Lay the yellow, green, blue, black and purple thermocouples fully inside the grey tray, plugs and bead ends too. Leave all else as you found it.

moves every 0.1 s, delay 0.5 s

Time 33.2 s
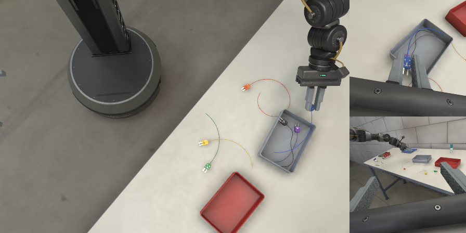C578 R400669296600507503503500400110e290691335 L603727299500562422400502502015e567659401

hold
hold
hold
L500513500501500499500
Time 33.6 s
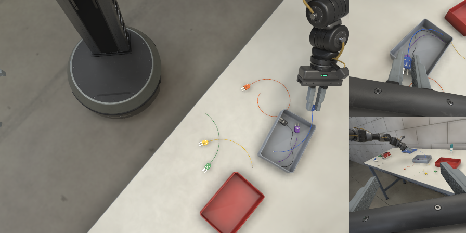C578 R399669296600507503503500400110e290691335 L603726299500562422400502502015e567659401

L500526499502500498500
L498535495502500498500
L495534490503499498500
L489523482504499498500
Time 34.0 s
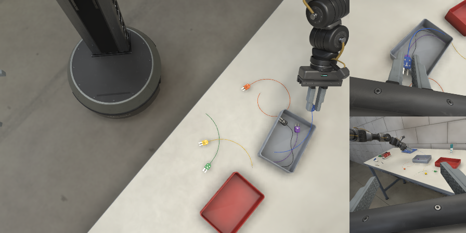C578 R399669296600507503503500400110e290691335 L603727299500562422400502502015e567659401

L485511476504500499500
L485509477507500501500
L489514482510499502500
L494519490512499503500
